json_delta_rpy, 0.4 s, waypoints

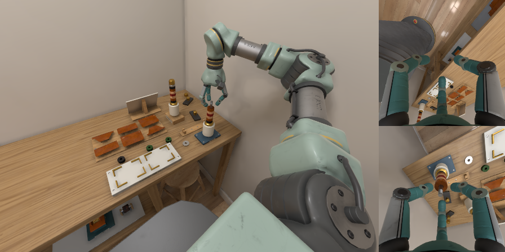R 451 -465 218, -1 0 -100, 86 50 -1, 41, tips 0 -28 146, 25 14 146, -25 15 146. L 278 280 302, 0 0 -100, 50 87 0, 55, tips 0 36 146, 31 -18 146, -31 -17 146. Base. Head -39 42. Camera 90 -54 557, 58 -47 -67, -63 -78 0

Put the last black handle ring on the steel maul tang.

{"right": {"position": {"x": 27.0, "y": 84.2, "z": 30.5}, "rotation": {"roll": -0.5, "pitch": 0.3, "yaw": -0.1}, "thumb": {"thumb_x": 0.0, "thumb_y": -0.2, "thumb_z": 0.0}, "index": {"index_x": 0.4, "index_y": 0.1, "index_z": 0.0}, "middle": {"middle_x": -0.4, "middle_y": 0.4, "middle_z": 0.0}}, "left": {"position": {"x": 0.0, "y": 0.2, "z": 0.0}, "rotation": {"roll": -0.1, "pitch": 0.0, "yaw": 0.0}, "thumb": {"thumb_x": 0.0, "thumb_y": 0.1, "thumb_z": 0.0}, "index": {"index_x": 0.1, "index_y": -0.1, "index_z": 0.0}, "middle": {"middle_x": 0.0, "middle_y": -0.1, "middle_z": -0.1}}, "base": {"forward": 0.7, "left": -0.7, "turn_left": 0.0}, "head": {"pan": 0.7, "tilt": 0.1}}
